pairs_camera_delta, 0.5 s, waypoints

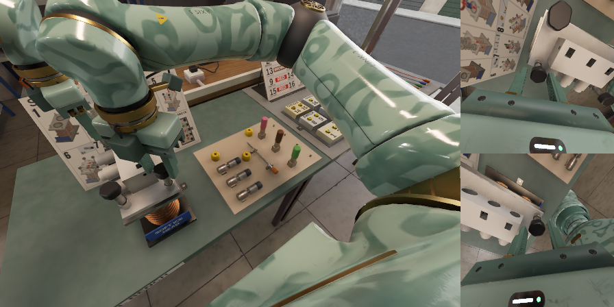R -131 29 334, 0 65 76, 97 19 -16, 41. L -315 -56 406, 1 64 76, 68 56 -48, 41. Base. Camera 518, 0 -65 -76

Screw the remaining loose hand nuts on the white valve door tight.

R: position x=+0 y=-1 z=+1 rotation rx=-0.2 ry=-40.9 rz=-47.8 | L: position x=+0 y=+0 z=-1 rotation rx=-0.5 ry=-40.7 rz=-48.0 | base forward=+0 left=+0 turn_left=+0.0
